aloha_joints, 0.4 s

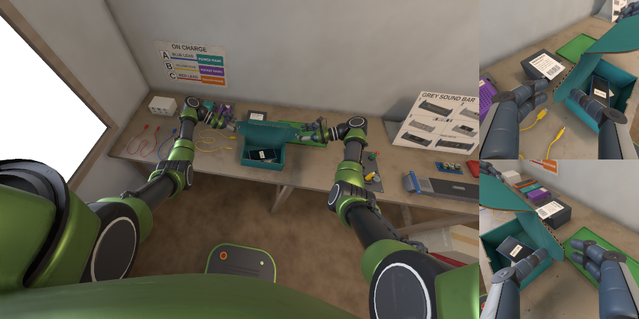R joints 15 36 55 61 -110 12, 721 -192 184, 53 64 -56, 79 -61 4, 34, tips 0 -26 146, 12 25 147, -12 25 147. L joints 10 35 58 63 -106 17, 723 137 183, 51 -64 -57, -79 -62 -2, 34, tips 0 26 146, 12 -25 147, -12 -25 146. Torso joints 684. Base. Camera 104 11 874, 51 9 -86, 17 -99 0
[0.175, 0.606, 1.005, 1.093, -1.855, 0.298, 0.27, 0.000, 0.026, 0.146, 0.012, -0.025, 0.147, -0.012, -0.025, 0.146, 0.266, 0.634, 0.957, 1.071, -1.916, 0.212, 0.27, 0.000, -0.026, 0.146, 0.012, 0.025, 0.147, -0.012, 0.025, 0.147, 0.684, 0.000, 0.000, 0.000]

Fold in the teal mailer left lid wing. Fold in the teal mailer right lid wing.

[0.142, 0.609, 0.963, 1.087, -1.815, 0.292, 0.17, 0.000, 0.020, 0.146, 0.012, -0.019, 0.147, -0.012, -0.019, 0.147, 0.229, 0.650, 0.887, 1.067, -1.878, 0.219, 0.16, 0.000, -0.019, 0.146, 0.012, 0.019, 0.147, -0.012, 0.019, 0.147, 0.684, 0.000, 0.000, 0.000]
